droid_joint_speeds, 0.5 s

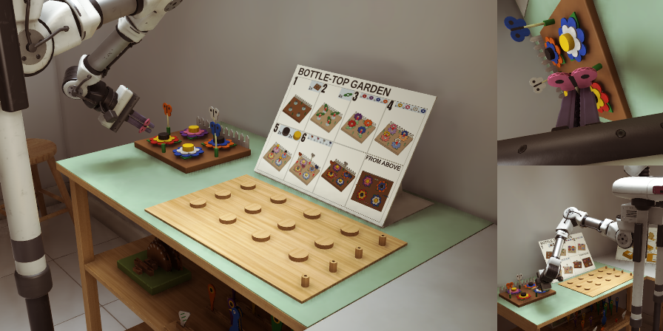R joints 7 105 -129 118 -129 90 59, 701 176 100, 70 -34 -63, -55 30 -78, 3. Torso joints 678. Base. Camera -360 -993 601, 73 57 -37, 61 -79 0

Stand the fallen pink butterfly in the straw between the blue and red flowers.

[0.15, 0.03, 0.01, 0.09, -0.22, -0.11, -1.54, 1.00, 0.001, 0.000, 0.000, 0.000]
